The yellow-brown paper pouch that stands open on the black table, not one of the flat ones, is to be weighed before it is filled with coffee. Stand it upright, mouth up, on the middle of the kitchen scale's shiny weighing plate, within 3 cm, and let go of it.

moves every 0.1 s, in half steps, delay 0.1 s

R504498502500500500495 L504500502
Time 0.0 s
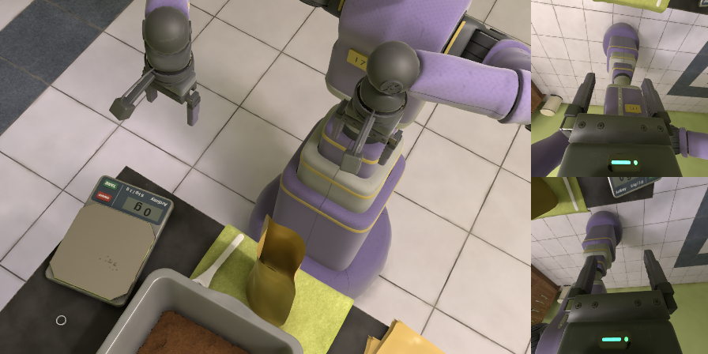C561 R483717397500600500415500553068e487679452 L553700373500600500415500552068e609663372

R514502493496494500500
R529508478486482503489
R540512469481474503500
R543512466480472502495
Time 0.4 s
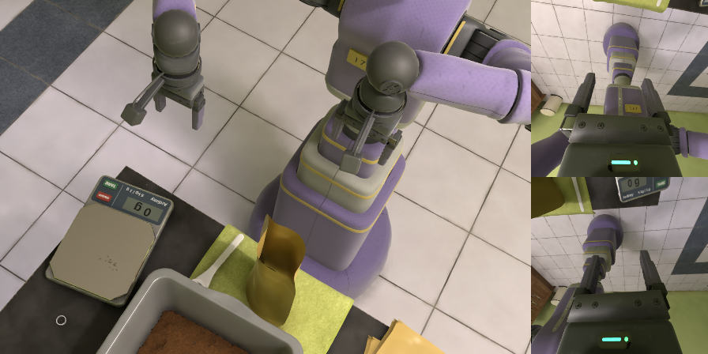C561 R487719394500600494411503545057e487680453 L553701373500600500415500552068e609663372

R546514465480472502500
R546514463479472504494
R546512463479472504500
R546512465478472501496
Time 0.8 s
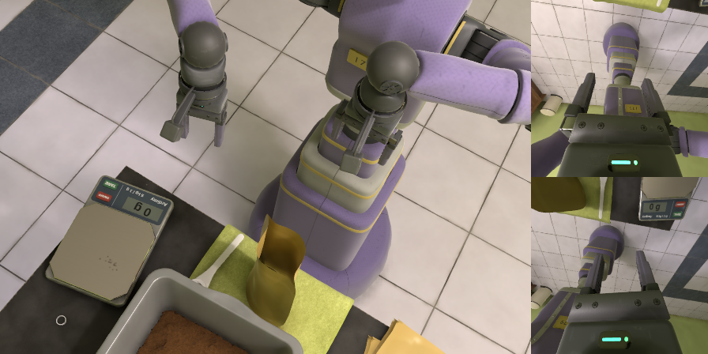C561 R496722386500598478403506524046e486682451 L554700373500600500415500552068e609663372

R546512465478472501500
R546512465480472502500e502506481
R546512463480472502500e502506481
R546512465477470503500e502510481
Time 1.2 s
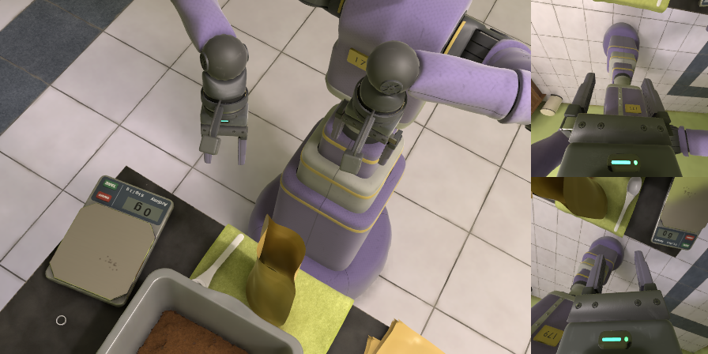C561 R506725378505593464400506502042e486684449 L554700373500600500415500552068e609663372

R546512465477470503500
R546512465480472502500
R545512467480472502500
R544512469480474502500
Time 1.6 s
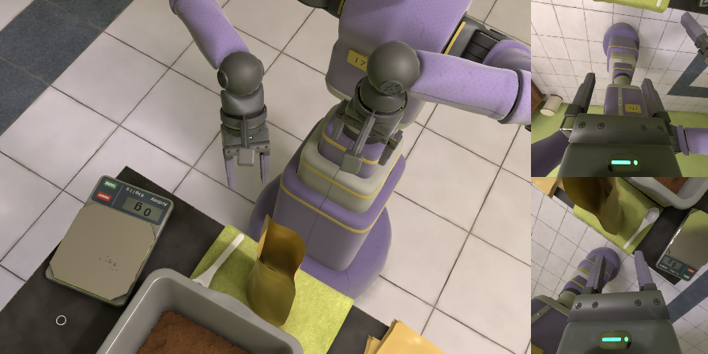C561 R515728370513586451402503479042e487686445 L554700373500600500415500552068e609663372

R533508479484482502500
R517502492493492501500
hold
hold
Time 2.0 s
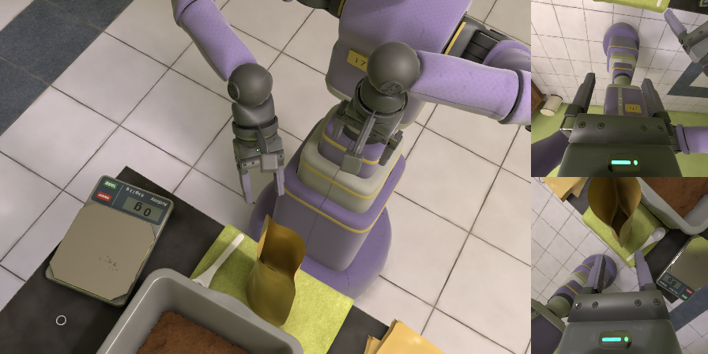C561 R521730366518582446405500468042e487688442 L554700373500600500415500552068e609663372

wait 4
R503498503
hold
hold
R502502501
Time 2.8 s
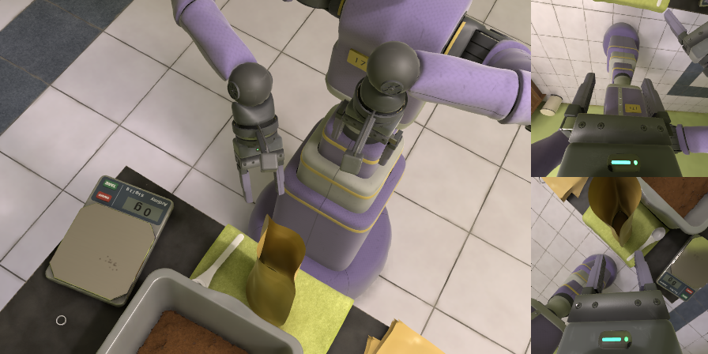C561 R521729366518582446405500468042e487688442 L554700373500600500415500552068e609663372

R506514492
R508528482
R510536476
R511538474
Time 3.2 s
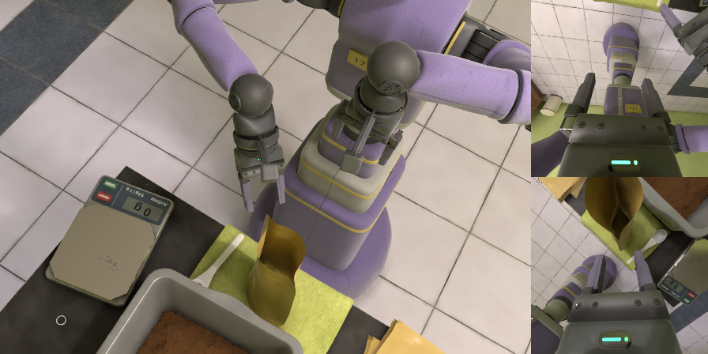C561 R522734363518582446405500468042e488690440 L554700373500600500415500552068e609663372

R510534476
R508526482
R505514493
hold
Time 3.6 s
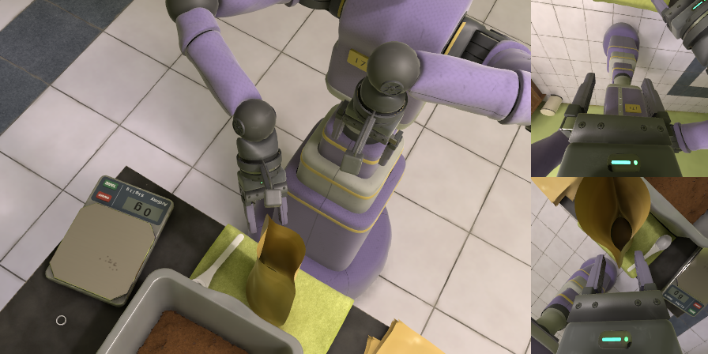C561 R523741358518582446405500468042e490693434 L554701373500600500415500552068e609663372

hold
R501498503500498500460
R502498501500498500460
R504498502500500500460
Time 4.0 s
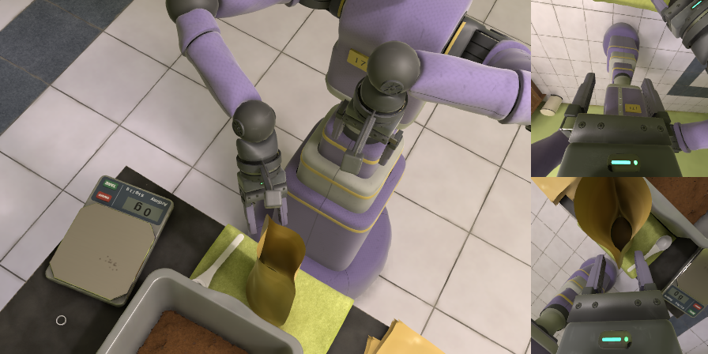C561 R523741358519582446405500467035e490694434 L554700373500600500415500552068e609663372

R503498503500500500472
hold
hold
hold
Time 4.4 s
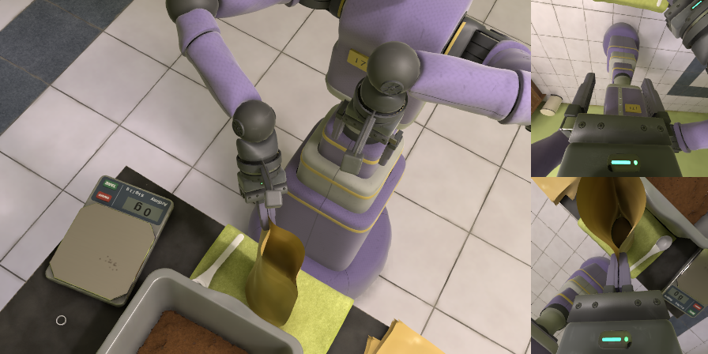C561 R524741358519582446406500467000e490694434 L554700373500600500415500552068e609663372

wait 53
R501494503
R497474507
R487452516500504500500e498472514
R466440533499514502500e490466539
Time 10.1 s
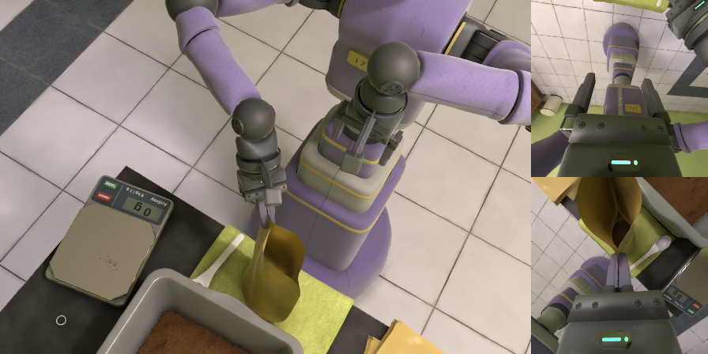C561 R523739358519582446405500467000e489693434 L554701373500600500415500552068e609663372

R448440549499526502500
R434458563500534500500
R422478569498536499500
R415492570498536499500
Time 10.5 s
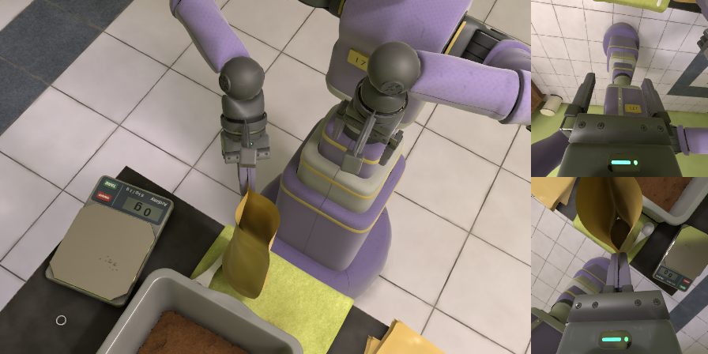C561 R512727368509582443401500484000e486687447 L554700373500600500415500552068e609663372

R412498567500538500500
R407500553499538502500
R400500535499538502500
R397500507500538500500
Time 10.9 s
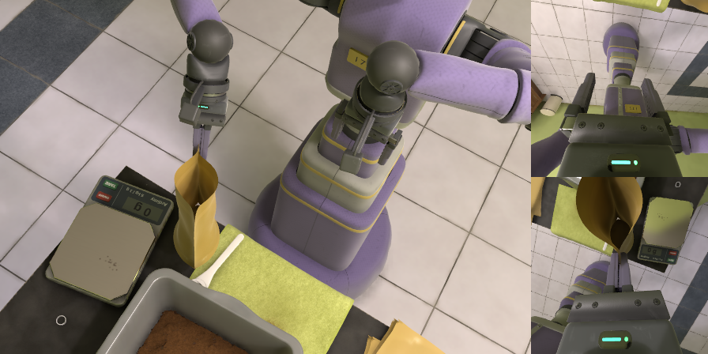C561 R492726381493581441401500512000e483691464 L553700373500600500415500552068e609663372

R396500483502538501500e499492471
R402502470501536503500e500488450
R412504466499530502500
R431506472499518502500 L504498502
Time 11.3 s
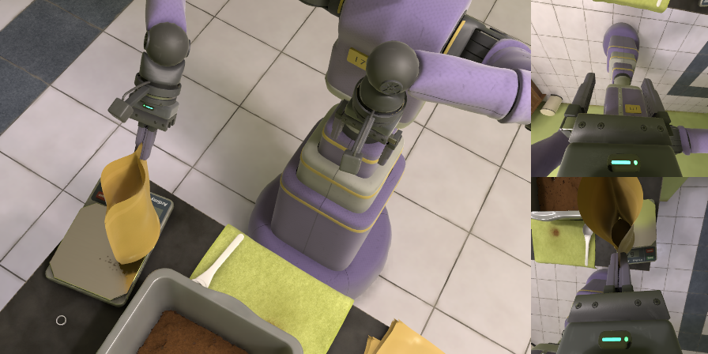C561 R466727378476581446409500541000e484690458 L553701373500600500415500552068e609663372

R451508481
R475504492
hold
hold
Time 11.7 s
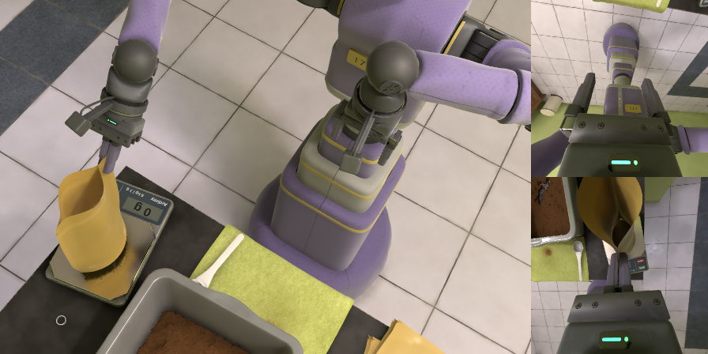C561 R457728374473581448411500546000e484691454 L553700373500600500415500552068e609663372

hold
hold
hold
R504498500
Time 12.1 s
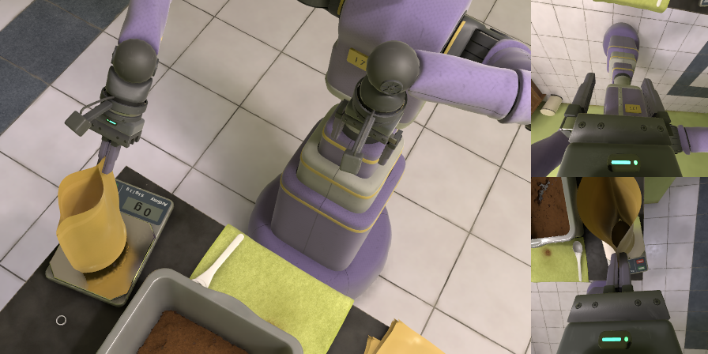C561 R457728374473581447411500546000e484691454 L553700373500600500415500552068e609663372

hold
R506498501
hold
hold
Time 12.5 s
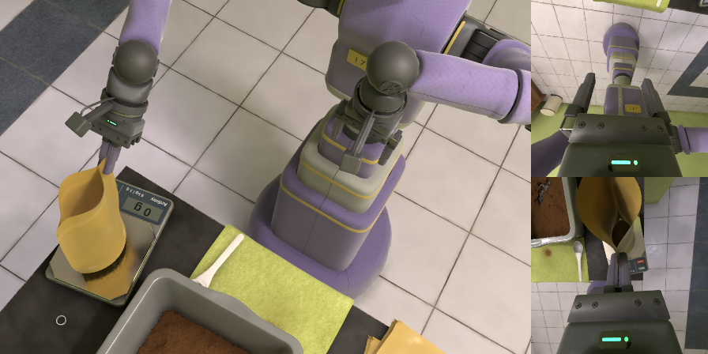C561 R457728374473581448411500546000e484691454 L553700373500600500415500552068e609663372

hold
hold
hold
hold
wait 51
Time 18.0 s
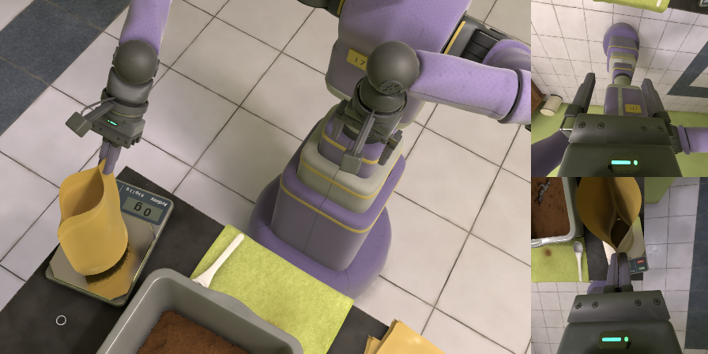C561 R457728374473581448411500546000e484691454 L553700373500600500415500552068e609663372

hold
hold
R504514502
R502530501498500499500
R502534501
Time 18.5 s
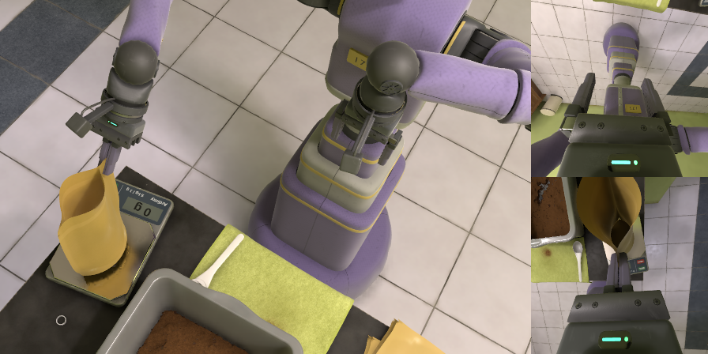C561 R457729374473581448411500546000e484691454 L553700373500600500415500552068e609663372

R504528502
R506514502
R503504503
hold
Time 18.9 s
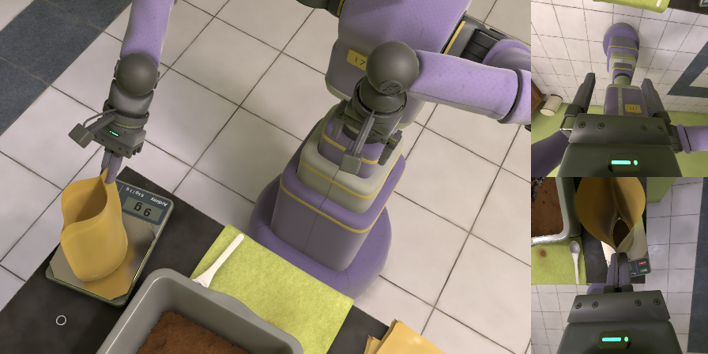C561 R457736373473580447411501546000e483694454 L553700373500600500415500552068e609663372

R504498502
hold
hold
hold
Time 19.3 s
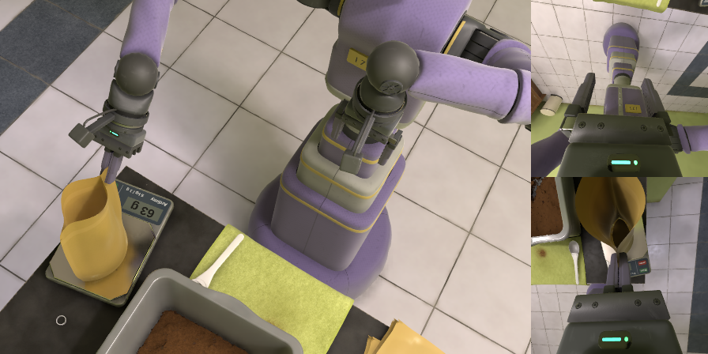C561 R457736374473580447411501546000e483694454 L553700373500600500415500552068e609663372

hold
hold
hold
hold
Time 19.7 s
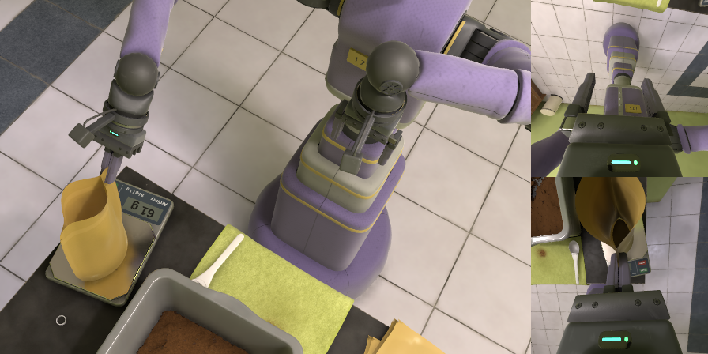C561 R457736374473580447411501546000e483694454 L553700373500600500415500552068e609663372

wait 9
R504498502500500500540
R504498502500500500540
R504498502499500502540
R504498502499500502534
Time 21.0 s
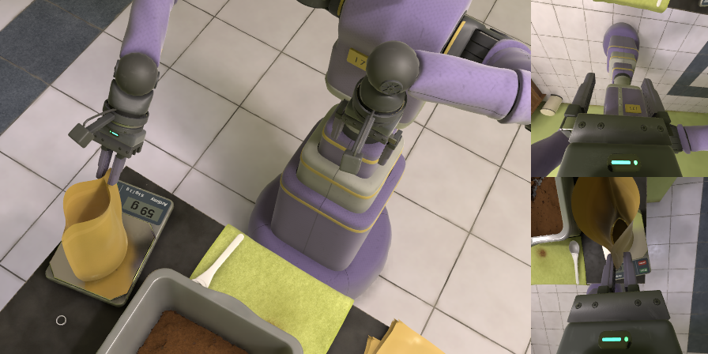C561 R457736374473580447411501546018e483694454 L553700373500600500415500552068e609663372

hold
hold
R505496504500500500507
R511484516
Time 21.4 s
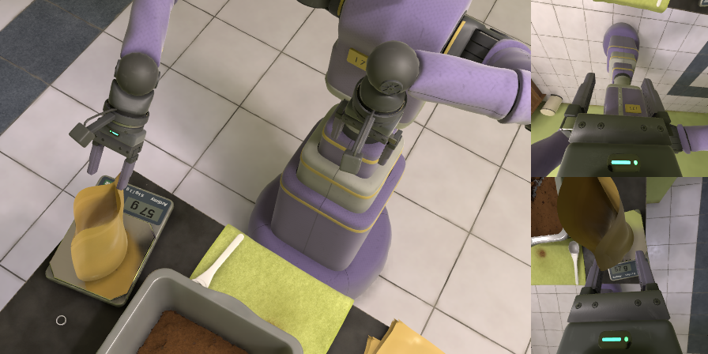C561 R457736374473580447411500546051e483694454 L553700373500600500415500552068e609663372

R519472528500500500511
R526460540
R531450550500500500505
R532446553
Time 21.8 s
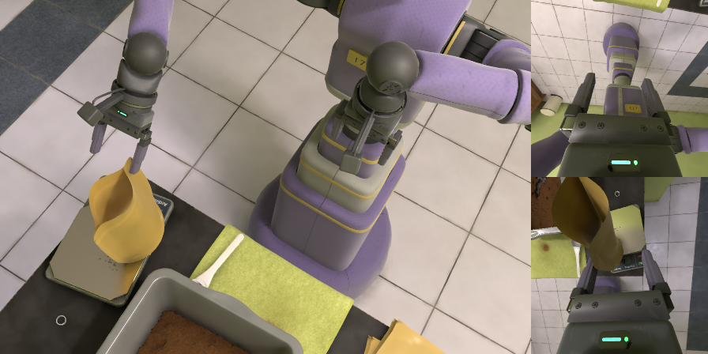C561 R461729381473580447411500546068e483692461 L553700373500600500415500552068e609663372

R531448550
R527454544
R522464534
R514480519
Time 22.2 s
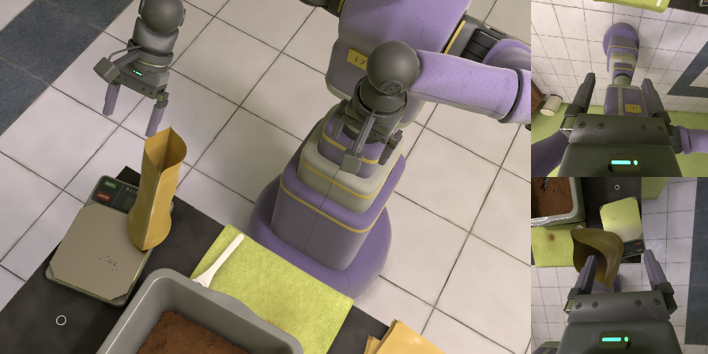C561 R466718391472580446411500546068e484692471 L553700373500600500415500552068e609663372

hold
hold
hold
hold
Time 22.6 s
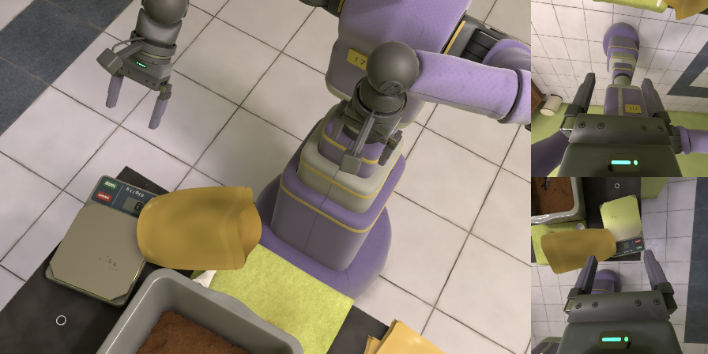C561 R467717393473580447411500546068e484692473 L553700373500600500415500552068e609663372

hold
hold
hold
hold
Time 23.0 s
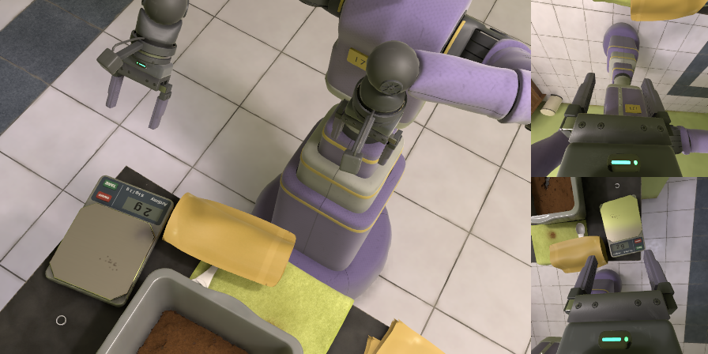C561 R467717393473580447411500546068e484692473 L553700373500600500415500552068e609663372

hold
hold
hold
hold
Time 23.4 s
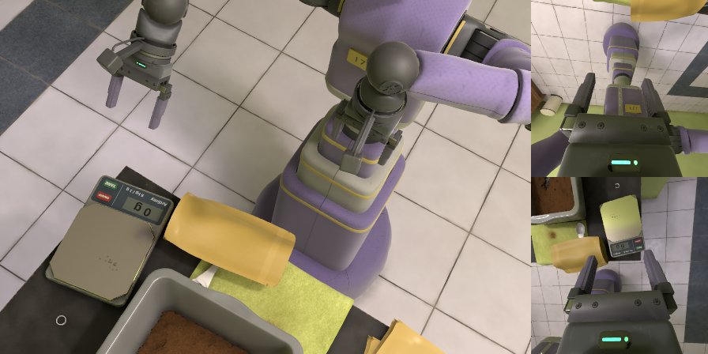C561 R467717393473580447411500546068e484692473 L553700373500600500415500552068e609663372

hold
hold
R526512500491502492497
R548528499481502483492
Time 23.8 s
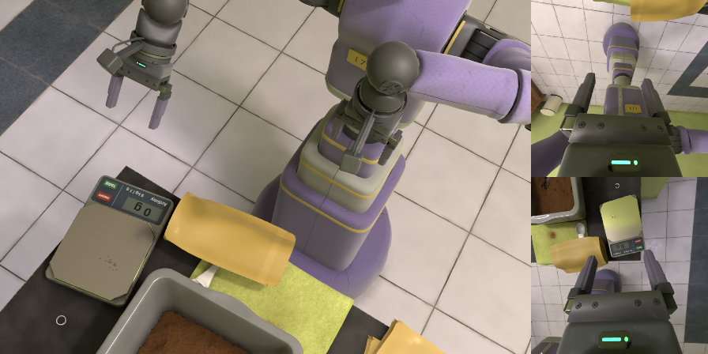C561 R468717392473580446411502546068e484692473 L553700373500600500415500552068e609663372

R561538500476502479500
R567542501474504475495
R570542500474504474500
R570542500473502473496
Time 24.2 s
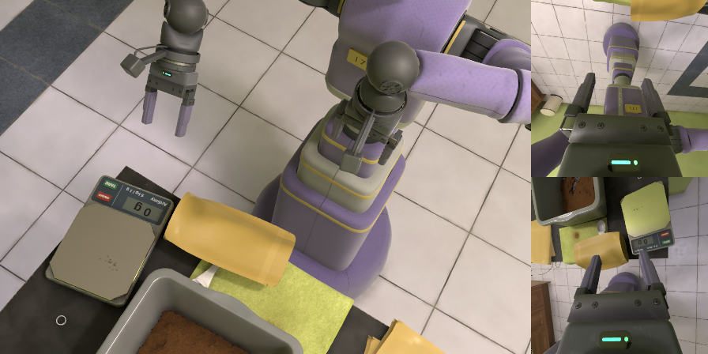C561 R481726393484572433415525546055e485697480 L553700373500600500415500552068e609663372

R570542500472502475500
R570542500472502475495
R570542500473502473500
R565538502474502475500
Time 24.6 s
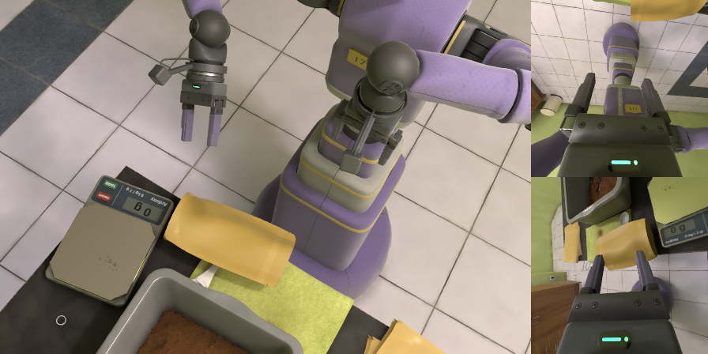C561 R495736392496559419424550541046e488701485 L553700373500600500415500552068e609663372

R542522503485500485500
R519508502
hold
R502498501500500500500
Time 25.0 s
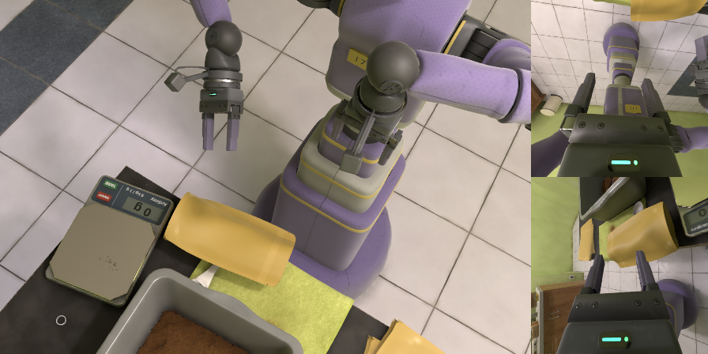C561 R502740393501551414429561536046e488703486 L553700373500600500415500552068e609663372

R504498502
hold
hold
Re498502495
hold
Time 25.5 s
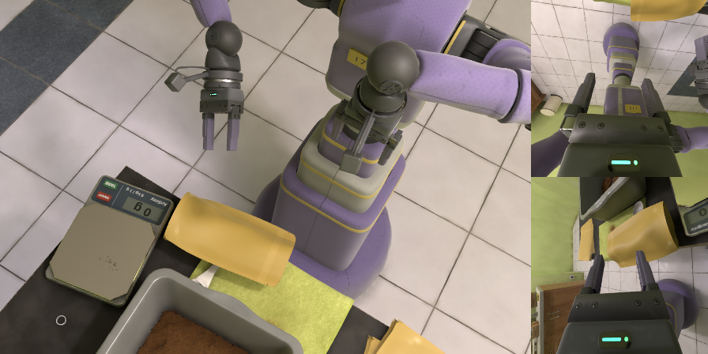C561 R502740393501551414429561536046e488703486 L553700373500600500415500552068e609663372

Re498500495
R502498501e498500495
Re498500495
Re498500495
Re498500495
Re498500495
Re498500495
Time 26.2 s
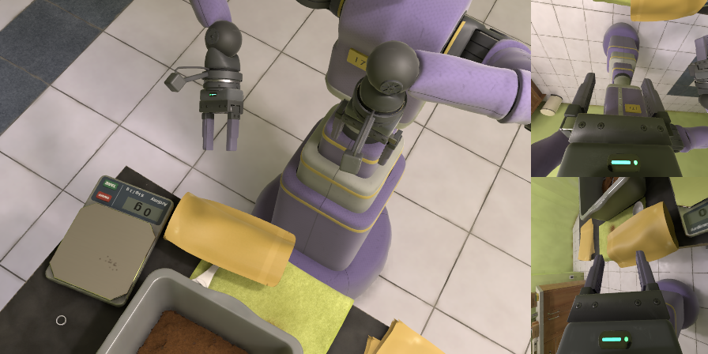C561 R502740393501551414429561536046e488703486 L553700373500600500415500552068e609663372

Re498500495
Re498500495
Re508550506
Re513568510
Re523594517
R490502509497508497496e535618524
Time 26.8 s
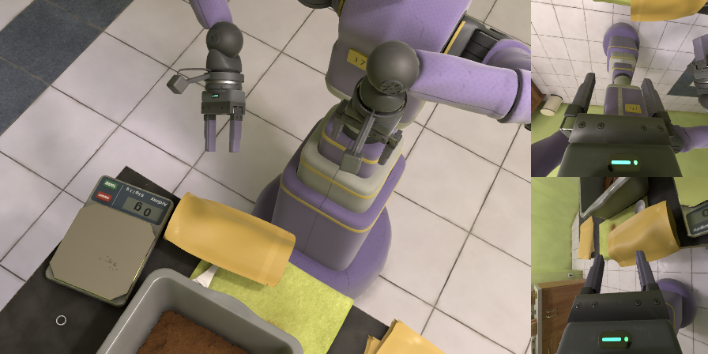C561 R504740392503552414427560534046e487704485 L553700373500600500415500552068e609663372

R497518518488514486500e561648540
R510538526479520478491
R520558530472524468500
R531570529469524465497
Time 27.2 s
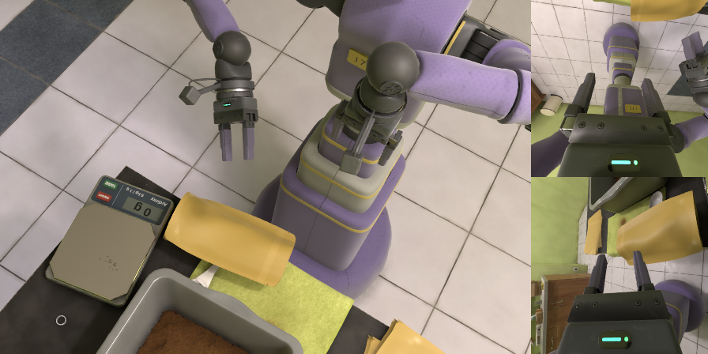C561 R511741388510546412429566526037e491721484 L553700373500600500415500552068e609663372

R546566514470516469500e626604535
R556554496472506475500e598572505
R555554489474504475500e568546494
R551554487473502473500e538528488
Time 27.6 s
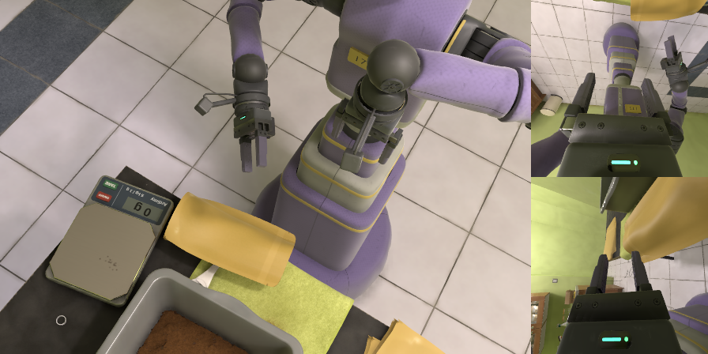C561 R520755391508523403450585516034e517745493 L554700374500600500415500552068e609663372

R547554488473502473500e510518476
R540558489474504475500e492518464
R540558487474502475500e491524450
R535560485474504475500
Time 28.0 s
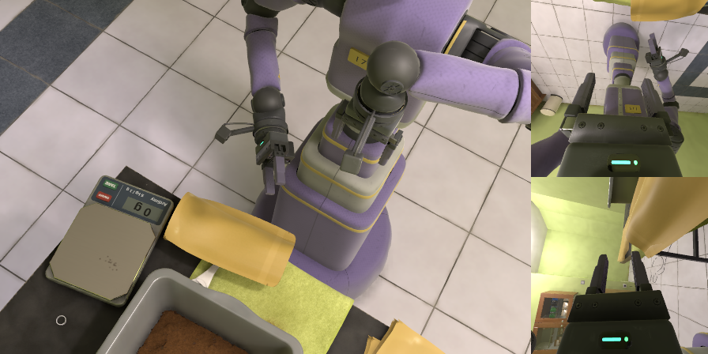C561 R530768388507501400469595499034e521750489 L554700373500600500415500552068e609663372

R533560484474504475500
R531560483474502475500e521532417
R527556483483500484500e517524420
R520548485494500493500e517514435
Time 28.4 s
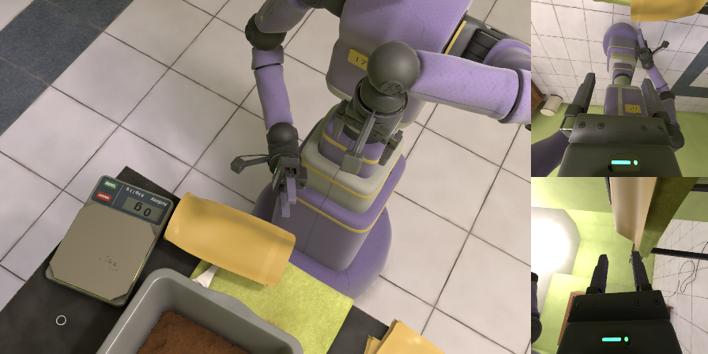C561 R538782385503479402488597479034e525757474 L554700373500600500415500552068e609663372

R510530491e512508462
R504512500e504502486
R501502503
hold
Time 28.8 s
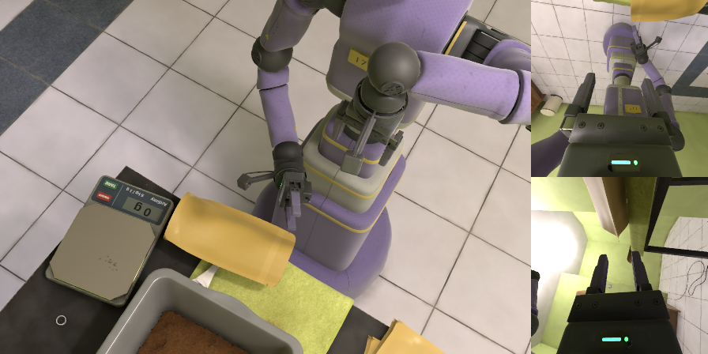C561 R541789382502476403491597476034e528759465 L554700373500600500415500552068e609663372

hold
hold
R499500502
R497498503
hold
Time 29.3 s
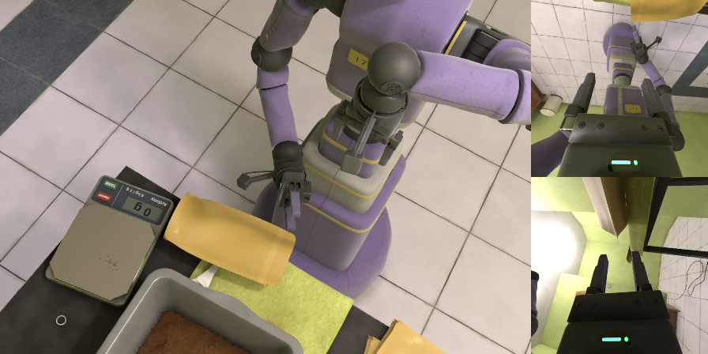C561 R540789382502477403491597477034e528759465 L554700373500600500415500552068e609663372

hold
R495496487499500502500
R488492473
R486488466
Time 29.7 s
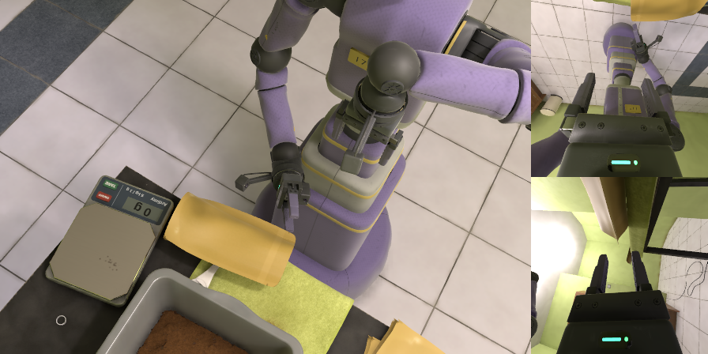C561 R539788380502476403490597476034e527759464 L554700373500600500415500552068e609663372

R485488463
R488488468497502501500
R491490476
R495494487500500500500
